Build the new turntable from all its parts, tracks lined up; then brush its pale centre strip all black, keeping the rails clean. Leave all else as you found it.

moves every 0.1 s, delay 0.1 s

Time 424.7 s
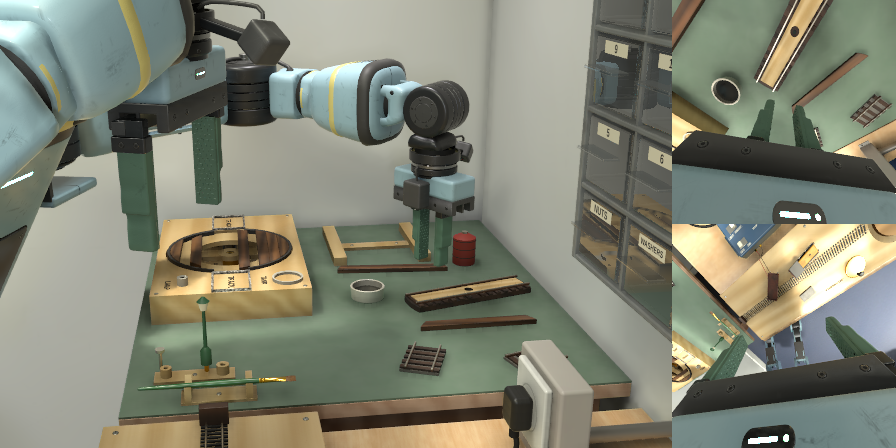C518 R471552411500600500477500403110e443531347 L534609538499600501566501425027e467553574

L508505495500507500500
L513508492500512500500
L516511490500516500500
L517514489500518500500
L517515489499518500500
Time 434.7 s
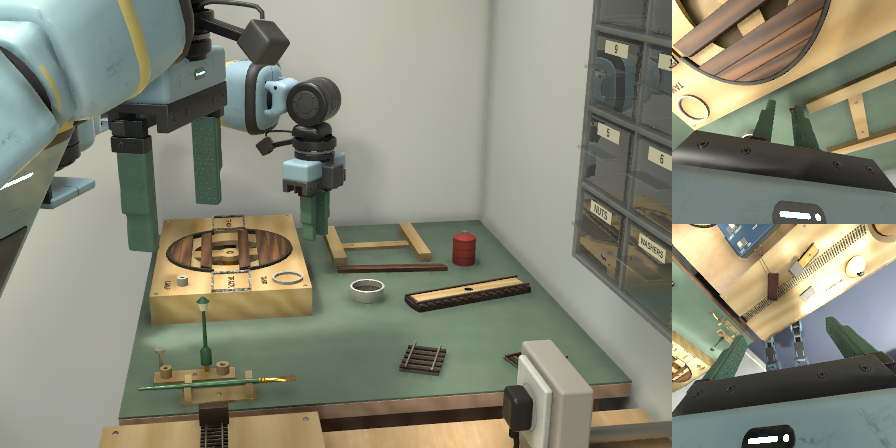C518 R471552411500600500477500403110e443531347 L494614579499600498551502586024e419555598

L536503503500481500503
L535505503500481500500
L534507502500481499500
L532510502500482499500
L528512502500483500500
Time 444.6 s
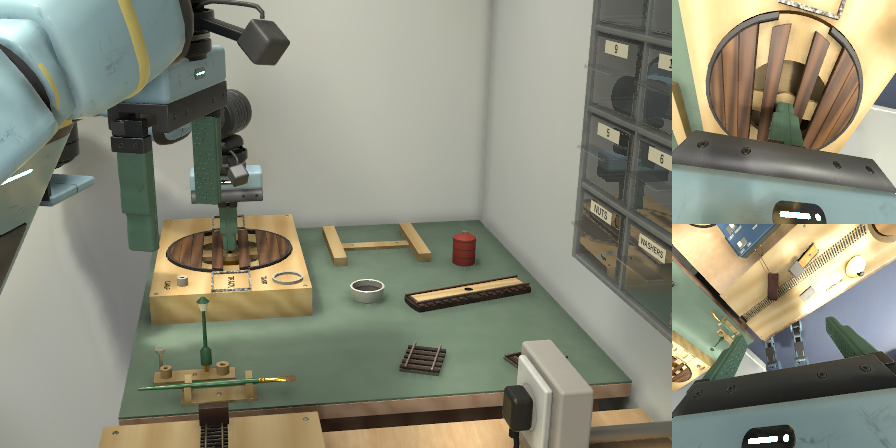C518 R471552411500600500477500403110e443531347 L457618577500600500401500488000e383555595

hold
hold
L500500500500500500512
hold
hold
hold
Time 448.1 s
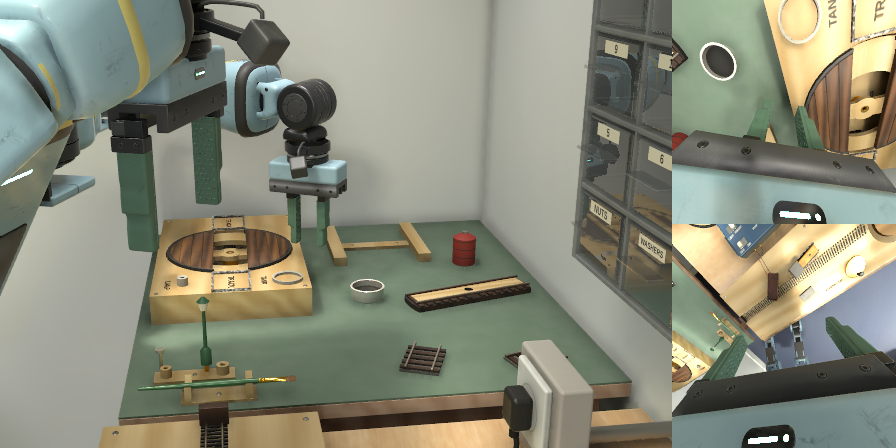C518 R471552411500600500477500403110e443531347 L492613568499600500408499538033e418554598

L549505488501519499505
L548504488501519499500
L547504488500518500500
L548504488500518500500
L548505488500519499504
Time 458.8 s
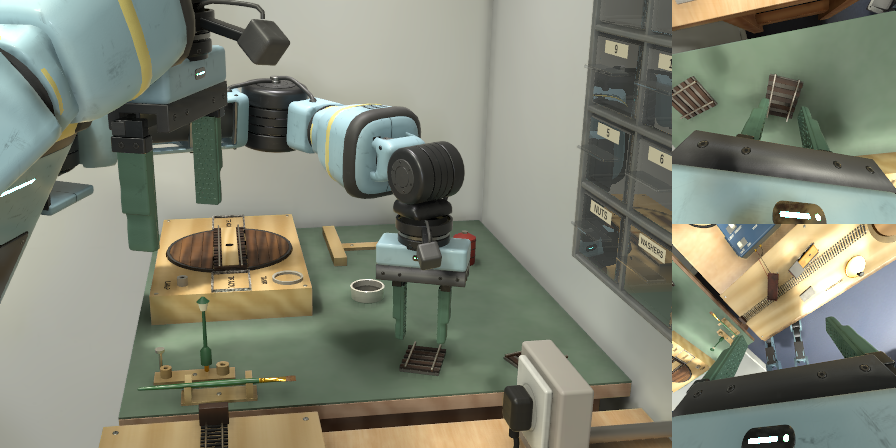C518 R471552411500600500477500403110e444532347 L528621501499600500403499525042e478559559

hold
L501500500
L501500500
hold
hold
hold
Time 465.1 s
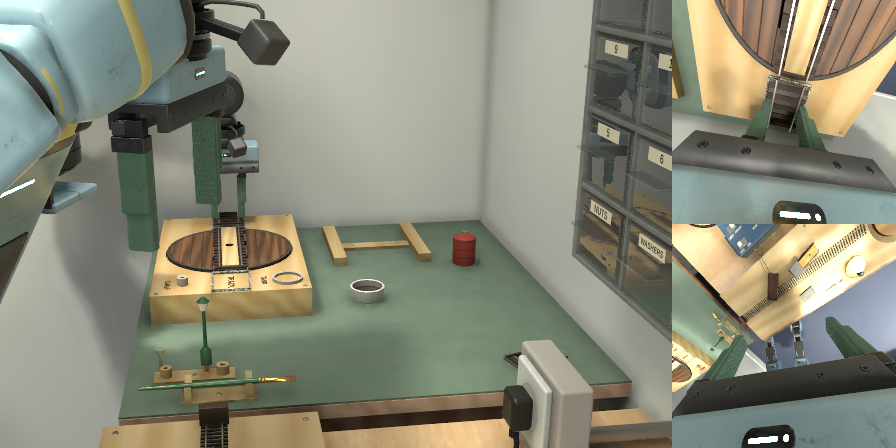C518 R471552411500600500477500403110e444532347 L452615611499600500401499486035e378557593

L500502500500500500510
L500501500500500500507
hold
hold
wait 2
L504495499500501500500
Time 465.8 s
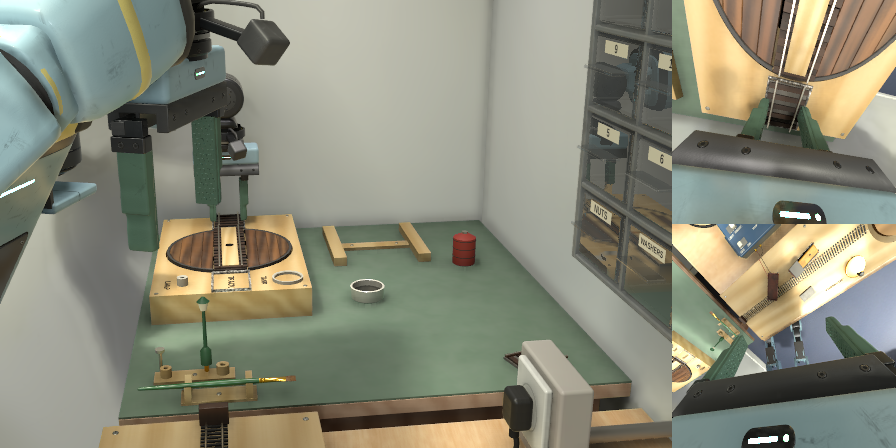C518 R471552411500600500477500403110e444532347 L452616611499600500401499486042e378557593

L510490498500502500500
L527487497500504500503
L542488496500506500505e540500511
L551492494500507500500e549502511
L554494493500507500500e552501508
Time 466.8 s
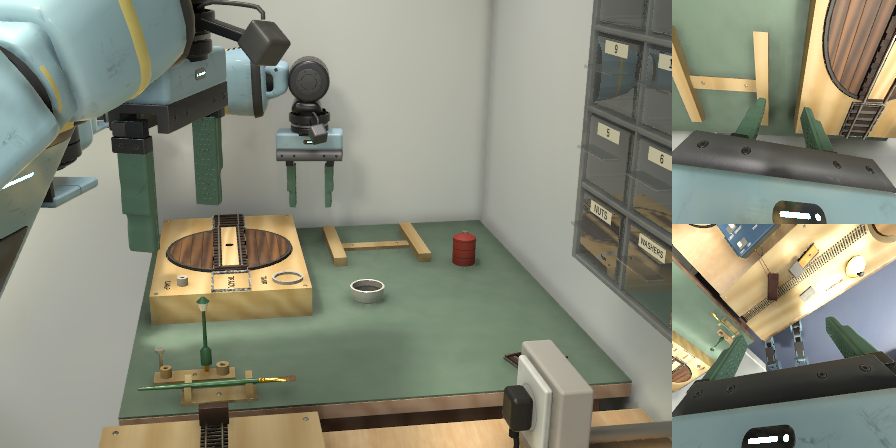C518 R471552411500600500477500403110e443531347 L491609607499600499400499504050e414555598

hold
hold
L500500500
B500500499
B497505491
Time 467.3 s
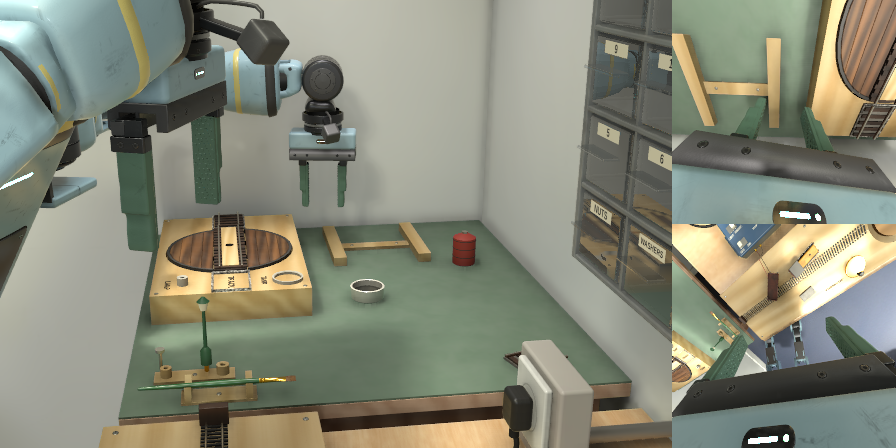C518 R471552411500600500477500403110e443531347 L494609607499600500400499506050e419555598

B494513476
B491521462
B489525457
B490522462
B494515474
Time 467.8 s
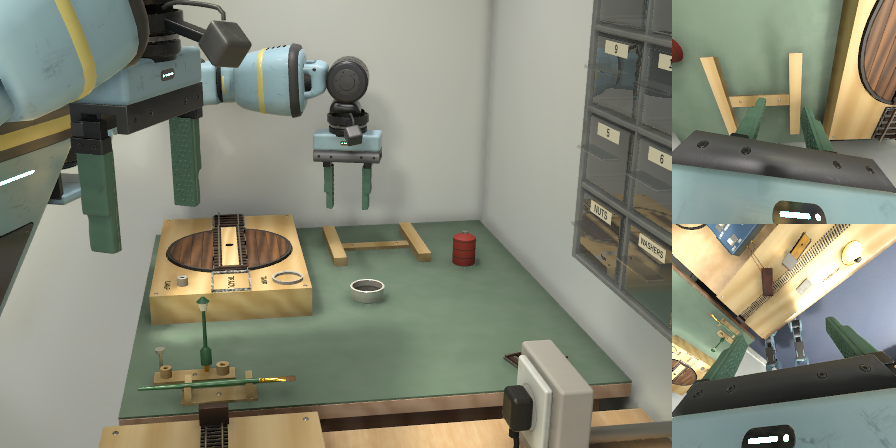C518 R464552410500600500466500406110e427531350 L509609602499600500401499517050e434555602

hold
hold
L500499499
hold
hold
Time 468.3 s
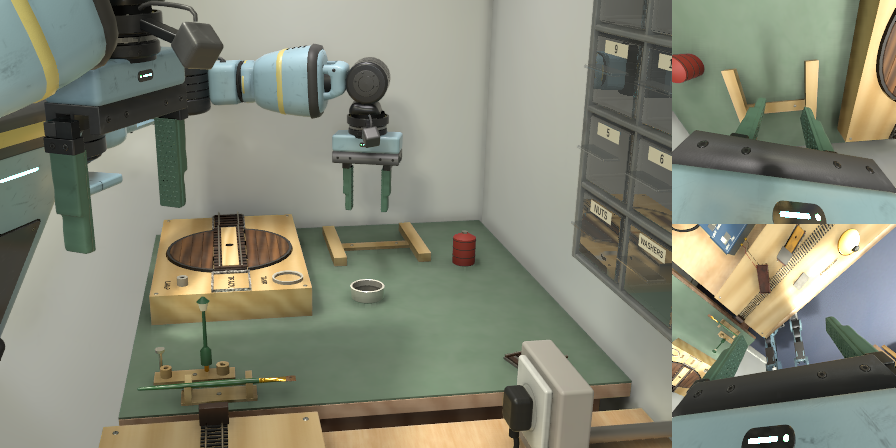C518 R462552409500600500464500407110e425531351 L513609600499600500402499520050e436555603

hold
hold
L511500497500502500500
L524500494500503500500
L539501489500505500500
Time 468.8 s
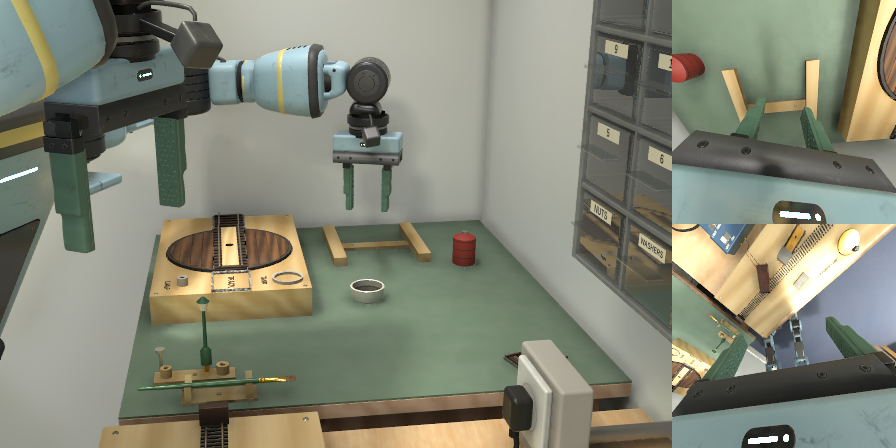C518 R462552410500600500464500407110e425531351 L514609600499600500402499521050e438555602

L549502487500507500500
L554502486500507500500
L553502486501507499500
L548503487501507499500
L540505490500506500500
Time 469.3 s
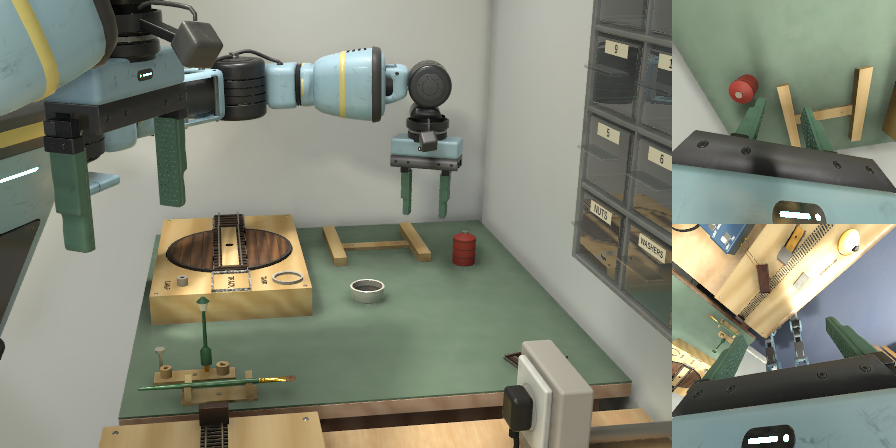C518 R462552410500600500464500407110e425531351 L540609594499600500405499532050e464554589

L528506493500504500500
L516505496501502499500
L507503499501501499500
L503502500
L502501500
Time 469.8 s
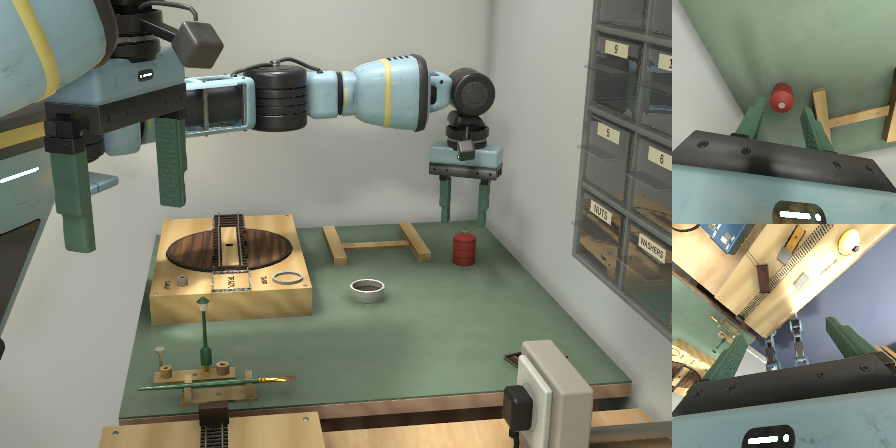C518 R462552410500600500464500407110e425531351 L553612591499600500407499538050e478556575

hold
L501500500
hold
hold
hold
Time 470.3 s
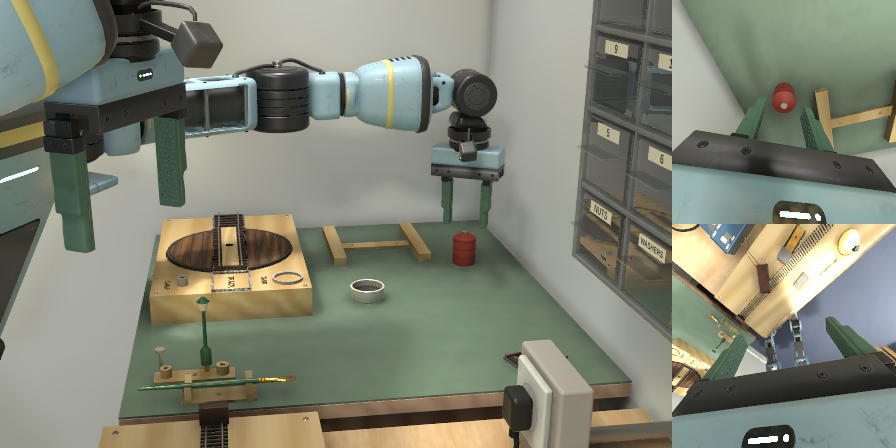C518 R462552410500600500464500407110e425531351 L554612591499600500407499538050e479556574

L500506501
L500512501
L500518501e498503500
L500519501500501499500e500504501
L500515501
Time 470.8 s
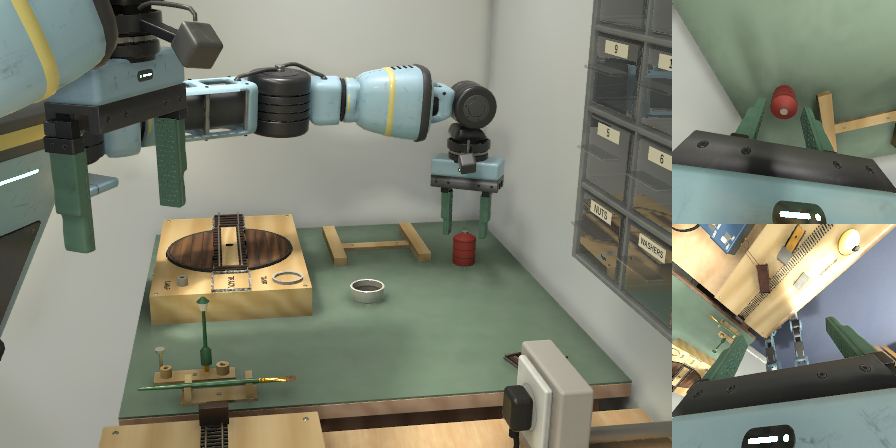C518 R462552410500600500464500407110e425532351 L554619591500600500408500539050e479558574

L500510500500500500500
L500506499
hold
L500500500500500500484
hold
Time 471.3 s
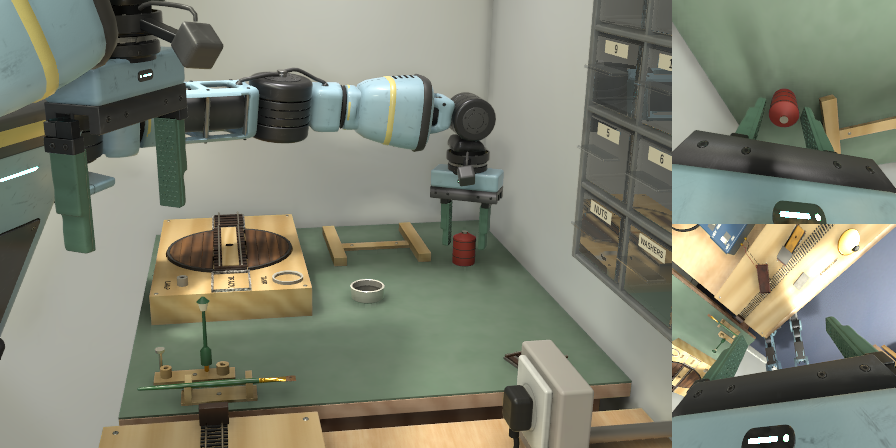C518 R462552410500600500464500407110e425531351 L554622591500600500408500539050e479559574

hold
hold
hold
L500497500
L500493500
L500491500
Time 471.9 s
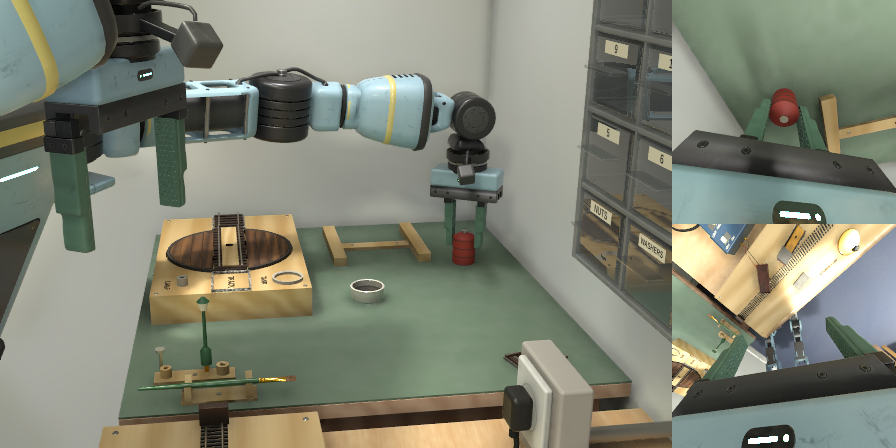C518 R462552410500600500464500407110e425531351 L554621591500600500408499539037e479559574

L500492500
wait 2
L500500500
hold
L499499499
L491499495
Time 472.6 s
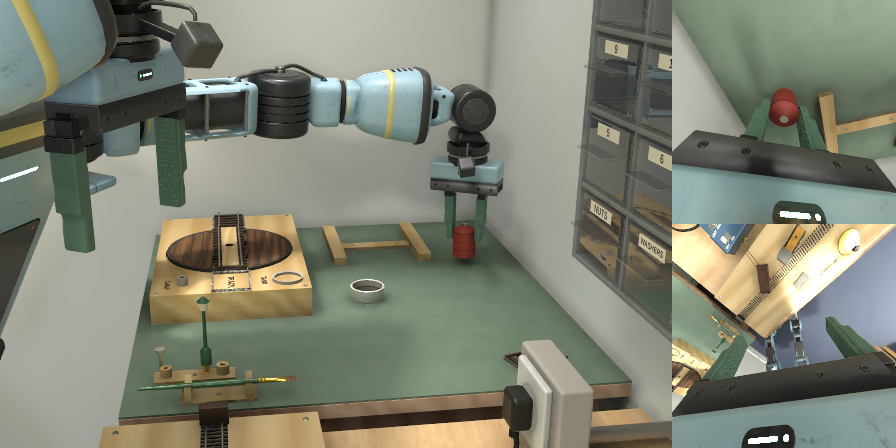C518 R462552410500600500464500407110e425531351 L554618591500600500408500538037e479557574

L482498490
L473496484
L468495480
L464493477
L460491475
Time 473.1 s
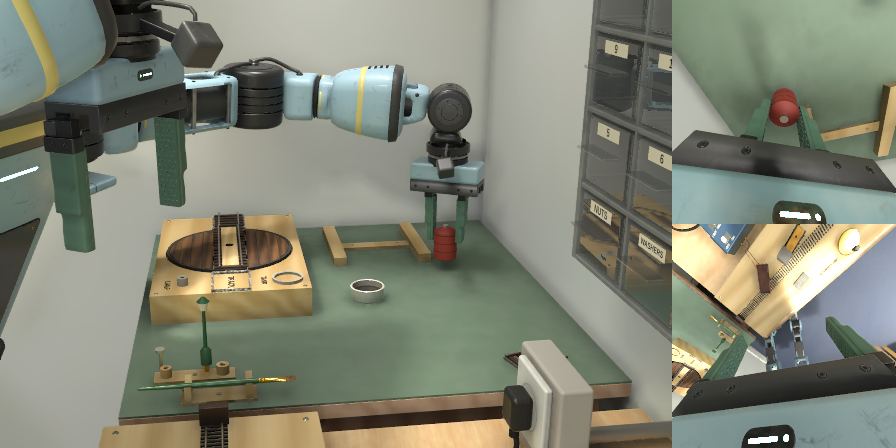C518 R462552410500600500464500407110e425531351 L541617583500600501408500538037e463556590

L456490473
L455490472
L456490472
L456489472
L456490472
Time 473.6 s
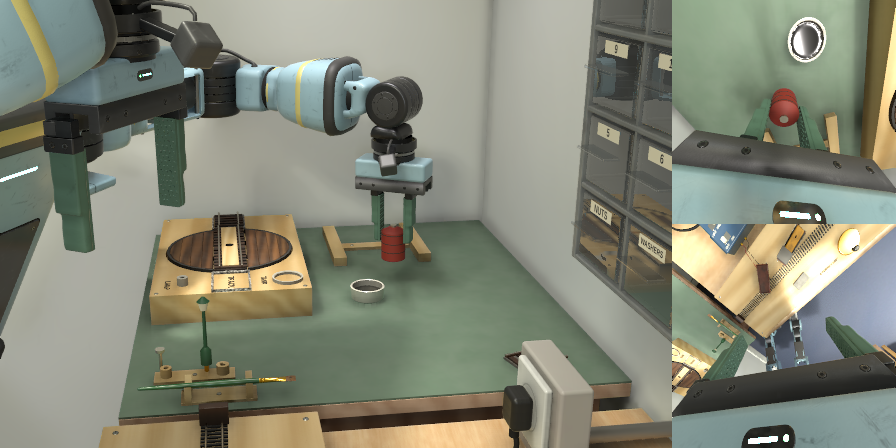C518 R462552410500600500464500407110e425531351 L520612570500600501408500538037e449554598

L456490472
L456490472
L456491472e482500506
L458493473e483502506
L463496476500500500500
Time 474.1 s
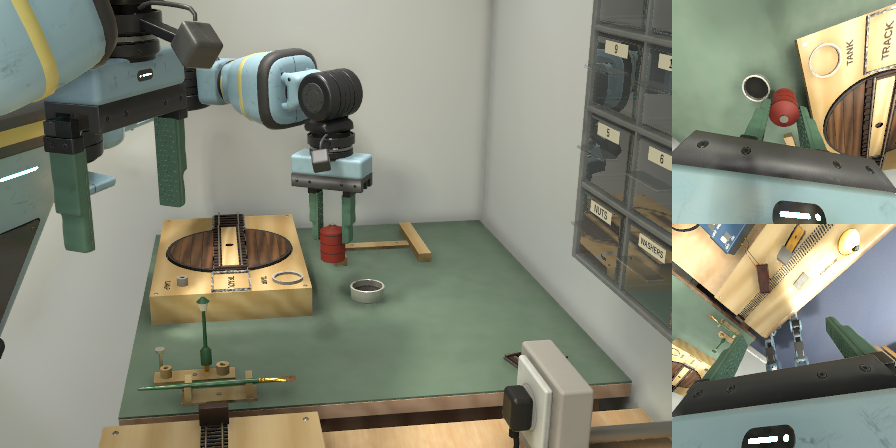C518 R462552410500600500464500407110e425531351 L497606555500600501408500538037e436553603

L472499481
L482501488
L490502494
L495502497
L498501498
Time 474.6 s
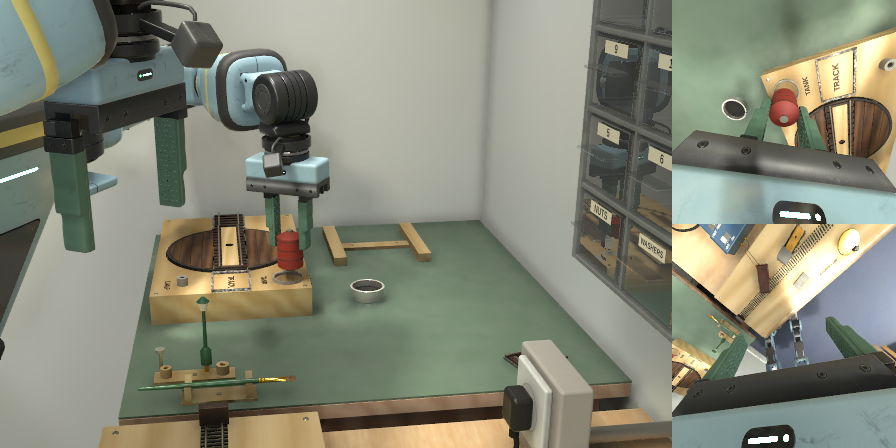C518 R462552410500600500464500407110e425531351 L483606546500600501408500539037e432553604

L499501499
hold
L500500500
hold
hold
L500505500
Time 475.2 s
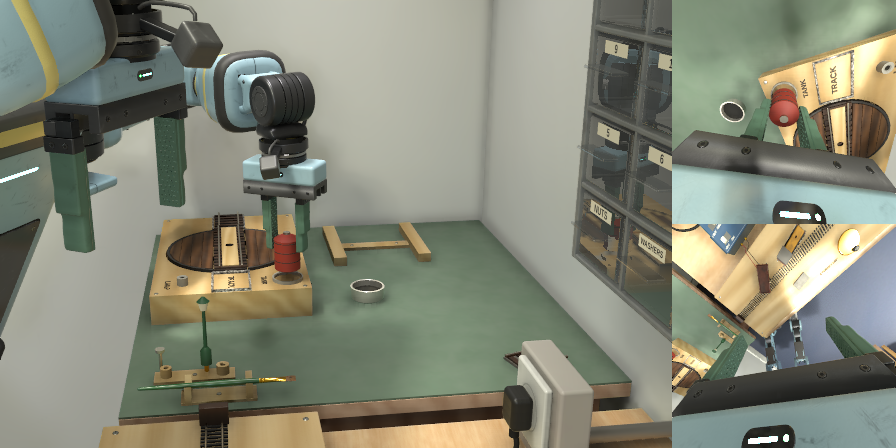C518 R462552410500600500464500407110e425531351 L482606545500600501408500538037e432553604

L500510500499499501500
L500510500
L500507500
L500504500
L500503500500500500511
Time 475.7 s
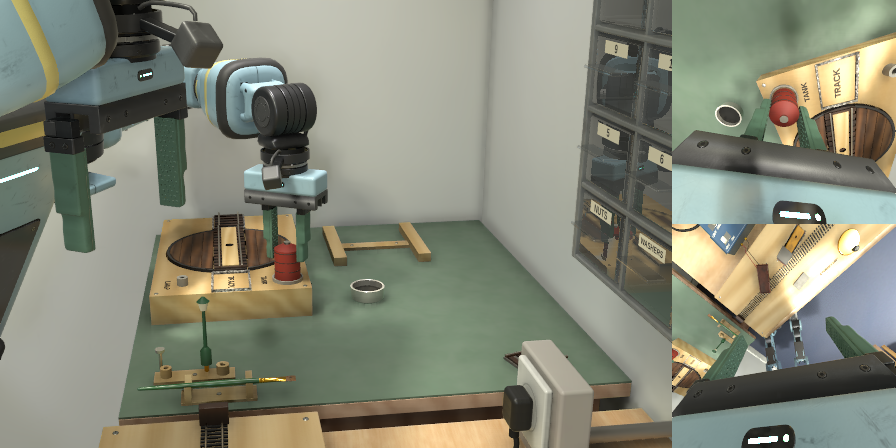C518 R462552410500600500464500407110e425531351 L482610545499600500407499538037e432552604

hold
hold
hold
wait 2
L500491500
L502482499500501500500
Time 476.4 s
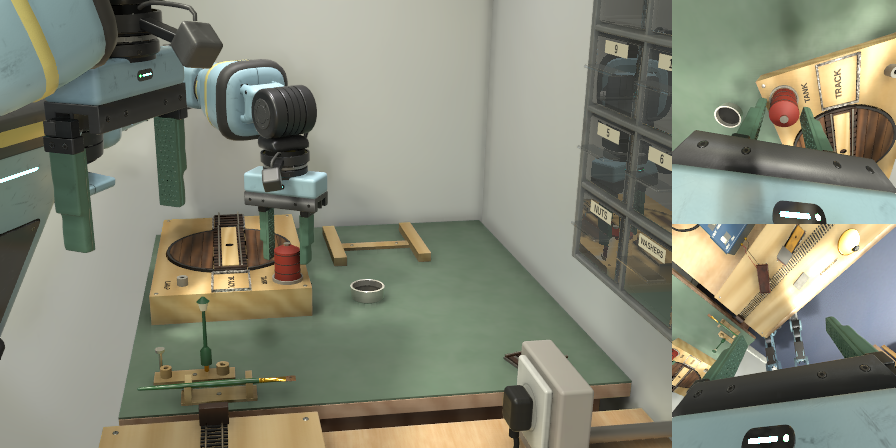C518 R462552410500600500464500407110e425531351 L482609545499600500407499538048e432552604

L510478494500503500500
L520479488500506500500
L532486482500510500500
L541495477500512500500
L545504474500512500500
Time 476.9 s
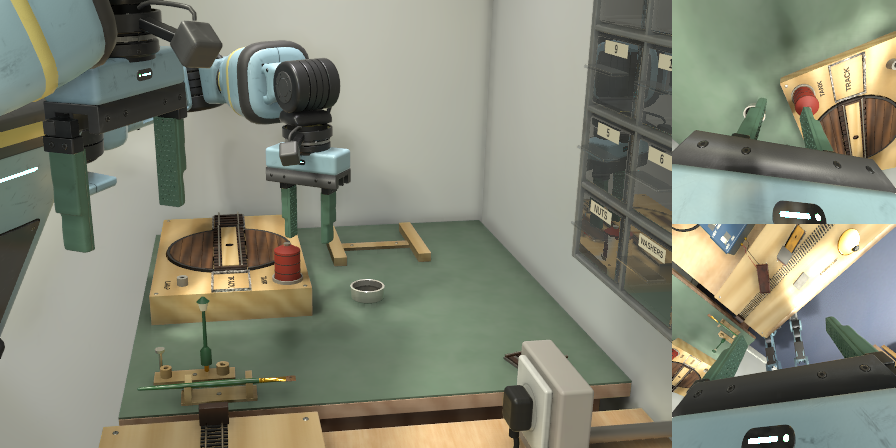C518 R462552410500600500464500407110e425531351 L493601540499600500412499548048e442553601

L545510474500512499500
L544512475500512499500e541502474
L544513476500512499497
L545512476500511499500
L544514475500511500500
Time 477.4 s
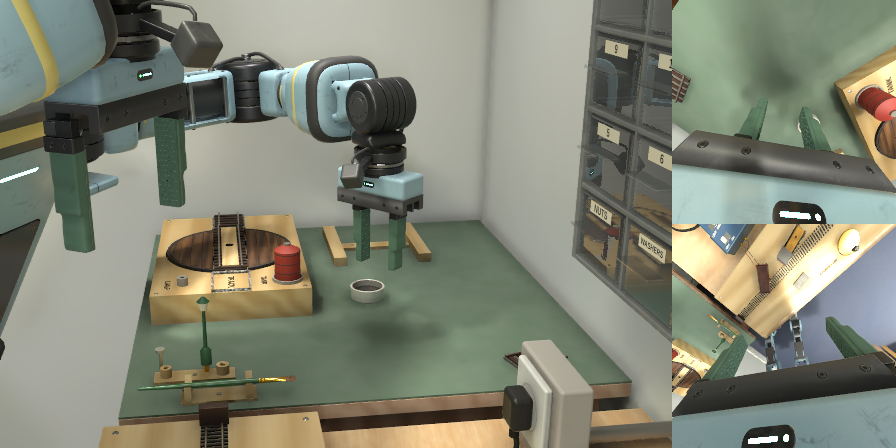C518 R462552410500600500464500407110e425531351 L520607525499600500426499568045e470555583

L544514475500512500500
L545513475500512499500
L545513476500512499500
L544513476500511499500e525503458
L545513476500511499500
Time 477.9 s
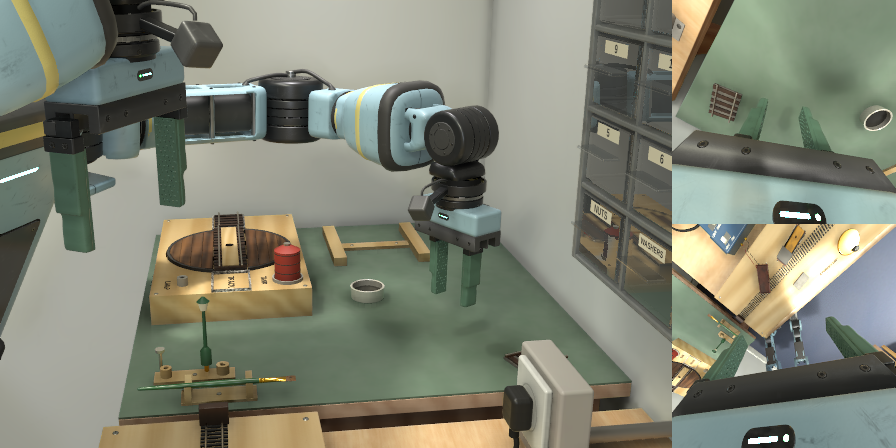C518 R462552410500600500464500407110e425531351 L542614513498600500442499581045e484558567

L544513476500511498500
L539514479500510499500
L532512483500508499500
L522509489500506499500
L514505494
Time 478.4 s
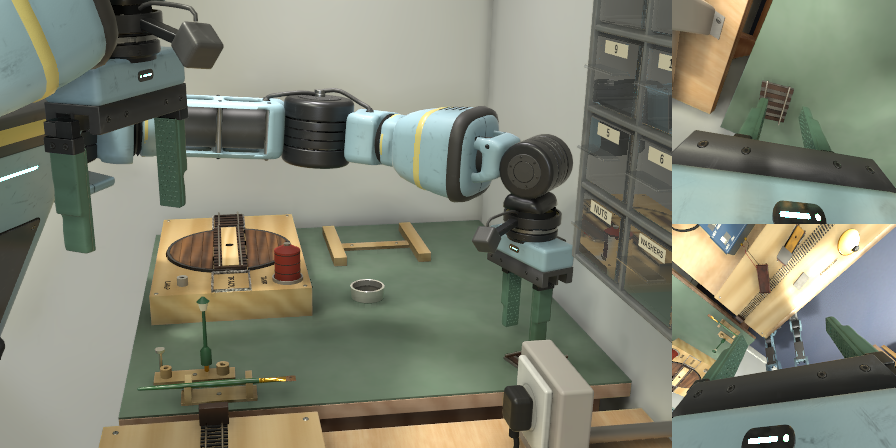C518 R462552410500600500464500407110e425531351 L563621501498600500458500591045e495561537

L508503498500501499500
L504502499500501499500
hold
L501500500
L501500500
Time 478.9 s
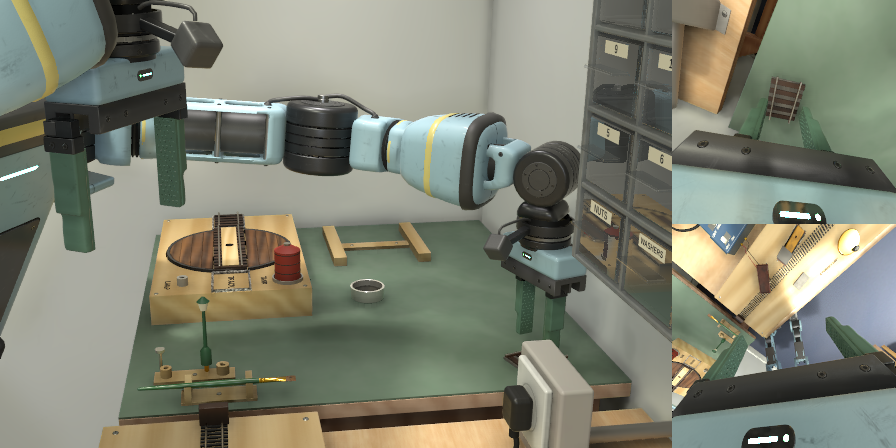C518 R462552410500600500464500407110e425531351 L565622500499600500459500591045e496562534

hold
hold
L500507501501500500500
L500514501
L500515500
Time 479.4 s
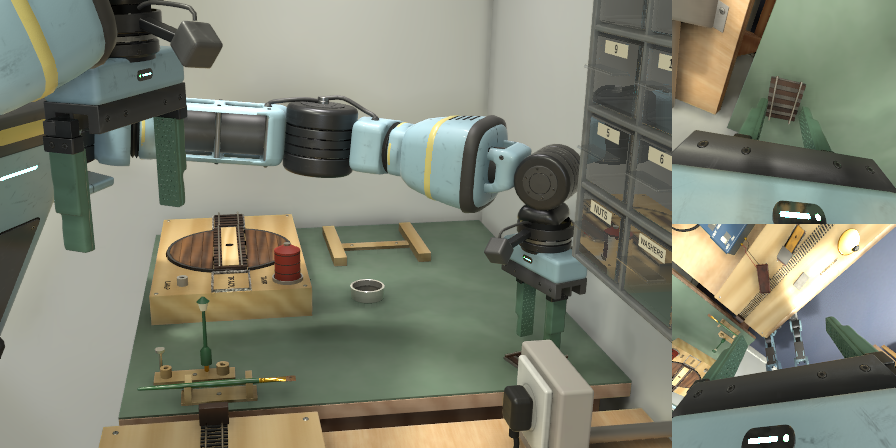C518 R462552410500600500464500407110e425531351 L565625501499600501459499591045e496563533

L501511500
L500506500
hold
hold
L500500501500499500484
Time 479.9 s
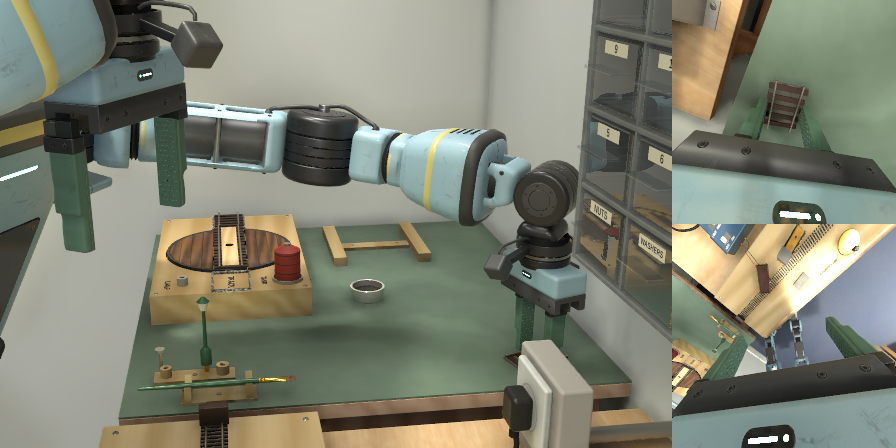C518 R462552410500600500464500407110e425531351 L565628500499600501459499591045e496564532

hold
L500500500
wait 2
L500496500500500500493
L500493500500500500504
L500491500
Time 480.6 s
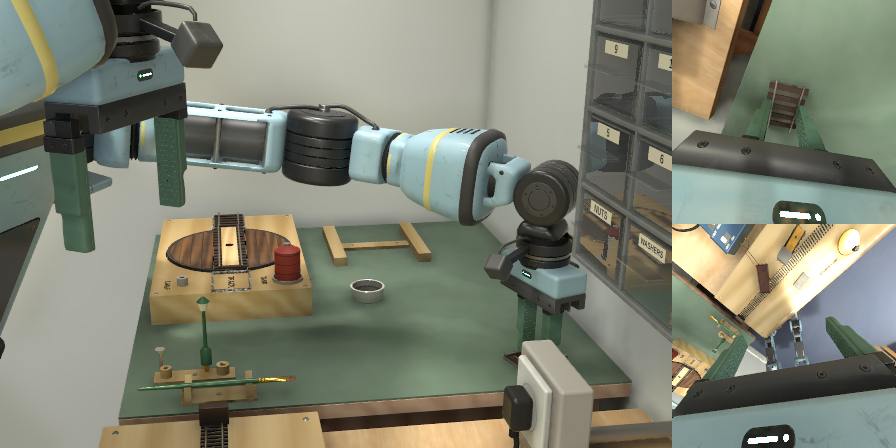C518 R462552410500600500464500407110e425531351 L565627501499600501458499591034e496564533

L500493500
L500496500
hold
hold
L497498501500504500500
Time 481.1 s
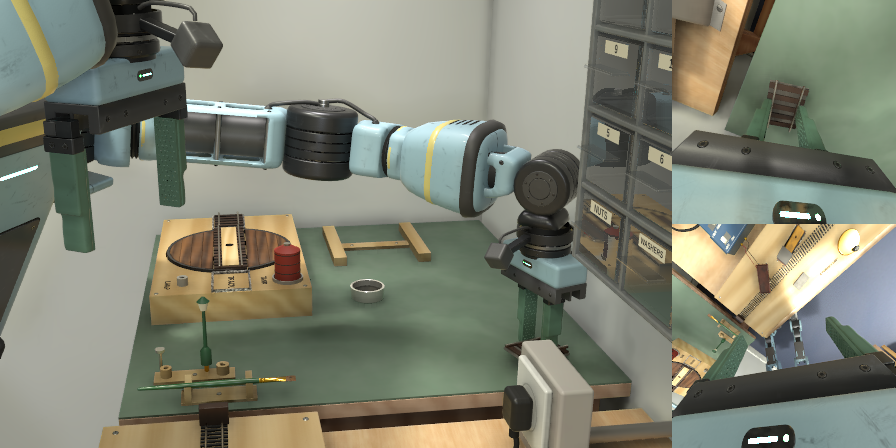C518 R462552410500600500464500407110e425531351 L565624501499600501458499591035e496563533

L493495503500508500500
L489491505500511500500e497492522
L485487507500515500500
L483485507500517500500
L483484506500517500500
